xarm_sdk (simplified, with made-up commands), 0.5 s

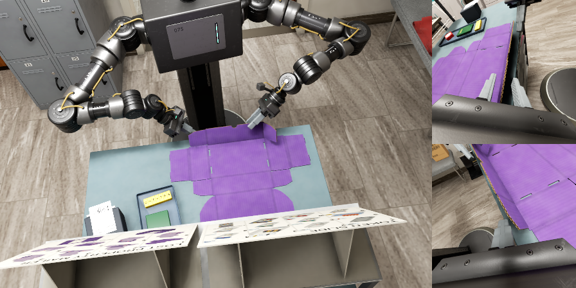R 392 -97 27, 26 64 -72, 93 -37 0, 0. L 434 122 62, 23 -79 -57, -86 11 -49, 34. Base. Camera 1301 -112 1279, -55 6 -83, 23 97 -8
right.set_servo_cartesian([391.5, -97.1, 27.0, 179.8, -44.1, 68.1])
right.set_gripper_position(0)
left.set_servo_cartesian([433.7, 122.4, 62.1, -139.3, -40.9, -126.7])
left.set_gripper_position(263)
base.move(0.0, 0.0, 0.0)

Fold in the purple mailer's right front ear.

right.set_servo_cartesian([393.2, -98.1, 27.9, 179.8, -44.1, 68.0])
left.set_servo_cartesian([436.3, 115.8, 53.9, -138.8, -40.5, -127.0])
left.set_gripper_position(1)
